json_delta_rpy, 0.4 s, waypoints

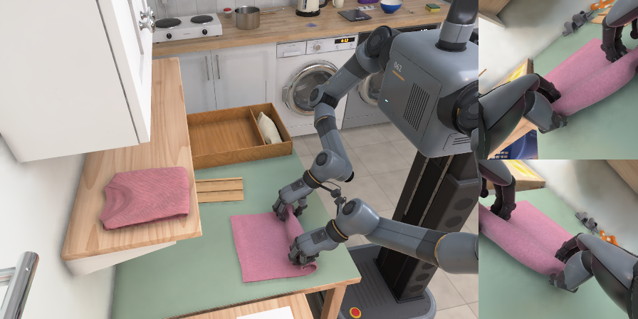R 439 18 842, 9 3 -100, 100 -1 9, 25, tips 17 27 122, 26 69 124, 6 69 124, -13 41 59. L 440 181 843, 8 -4 -100, -100 0 -8, 25, tips 17 -26 123, 25 -68 124, 6 -68 124, -13 -41 62. Base. Camera 686 715 1699, -10 -76 -64, -98 17 -5

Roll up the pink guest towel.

{"right": {"position": {"x": 0.1, "y": 0.0, "z": -0.2}, "grip": 0.30, "thumb": {"thumb_x": -0.1, "thumb_y": -3.4, "thumb_z": 0.8}, "index": {"index_x": 0.0, "index_y": 1.1, "index_z": 0.3}, "middle": {"middle_x": 0.0, "middle_y": 1.0, "middle_z": 0.2}, "ring": {"ring_x": 0.0, "ring_y": -0.6, "ring_z": 4.0}}, "left": {"position": {"x": 0.0, "y": 0.1, "z": -0.3}, "grip": 0.28, "thumb": {"thumb_x": 0.0, "thumb_y": 2.0, "thumb_z": -0.1}, "index": {"index_x": 0.0, "index_y": -0.9, "index_z": 0.0}, "middle": {"middle_x": 0.0, "middle_y": -0.8, "middle_z": 0.1}, "ring": {"ring_x": -0.1, "ring_y": 0.3, "ring_z": 0.8}}}
